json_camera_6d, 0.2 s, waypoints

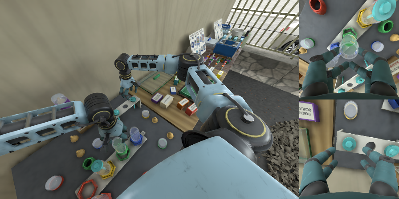R -130 -38 655, -1 65 76, -51 65 -56, 61, tips 19 -39 131, 19 39 131, -19 38 131, -19 -38 131. L -145 169 449, 0 66 75, -100 3 -3, 34, tips 19 24 131, 19 -26 131, -19 -6 126, -19 6 125. Base. Camera 628, 0 -65 -76
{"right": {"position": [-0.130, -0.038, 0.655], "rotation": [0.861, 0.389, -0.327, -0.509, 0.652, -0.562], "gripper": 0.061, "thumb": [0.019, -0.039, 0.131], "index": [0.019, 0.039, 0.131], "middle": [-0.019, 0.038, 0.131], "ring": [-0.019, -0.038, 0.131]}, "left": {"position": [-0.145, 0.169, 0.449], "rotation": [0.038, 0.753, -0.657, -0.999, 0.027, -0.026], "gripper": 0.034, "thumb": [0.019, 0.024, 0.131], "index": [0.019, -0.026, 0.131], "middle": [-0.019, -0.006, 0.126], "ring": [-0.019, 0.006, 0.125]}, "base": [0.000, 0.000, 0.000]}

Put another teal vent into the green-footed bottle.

{"right": {"position": [-0.130, -0.028, 0.666], "rotation": [0.861, 0.389, -0.327, -0.509, 0.652, -0.562], "gripper": 0.054, "thumb": [0.019, -0.034, 0.131], "index": [0.019, 0.035, 0.131], "middle": [-0.019, 0.033, 0.131], "ring": [-0.019, -0.033, 0.131]}, "left": {"position": [-0.145, 0.179, 0.450], "rotation": [0.033, 0.756, -0.654, -0.999, 0.021, -0.027], "gripper": 0.019, "thumb": [0.019, 0.005, 0.125], "index": [0.019, 0.004, 0.119], "middle": [-0.019, 0.002, 0.122], "ring": [-0.019, -0.002, 0.122]}, "base": [0.000, 0.000, 0.000]}
